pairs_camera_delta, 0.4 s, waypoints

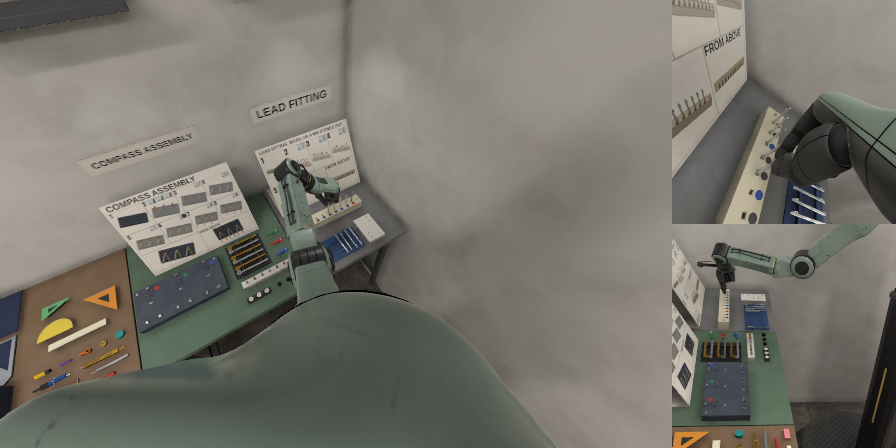R -33 -91 997, 8 59 80, 91 -38 18, 0, tips 20 47 149, 22 66 150, 8 54 76, -13 52 67. Base. Head 14 56. Camera 1689, 0 -56 -83

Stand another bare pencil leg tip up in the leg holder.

position x=+1 y=+6 z=+6 rotation rx=+2.4 ry=-1.0 rz=+0.7 thumb thumb_x=+2 thumb_y=+11 thumb_z=-3 index index_x=+2 index_y=-10 index_z=-3 middle middle_x=+0 middle_y=-1 middle_z=+1 ring ring_x=+0 ring_y=+0 ring_z=+0 | base forward=+0 left=+0 turn_left=+0.0
